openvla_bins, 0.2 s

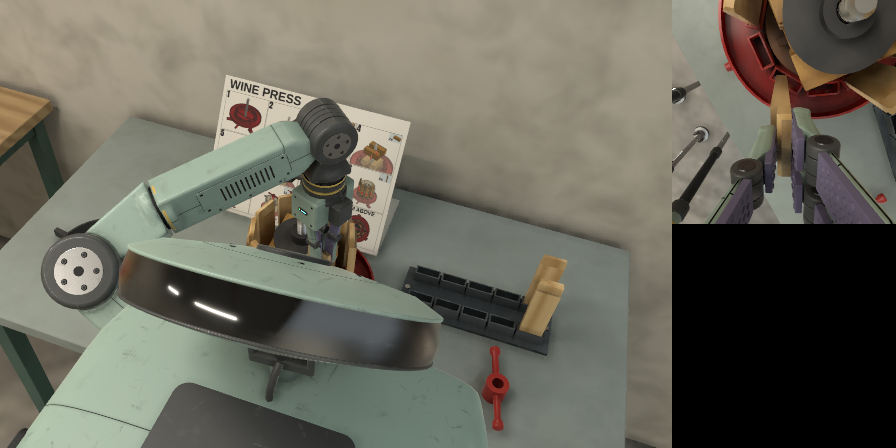R -26 44 1053, -5 70 72, 68 -50 54, 8. Base. Camera 1068, 6 -69 -72

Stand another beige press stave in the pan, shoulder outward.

98 126 135 131 92 90 1 128 128 128
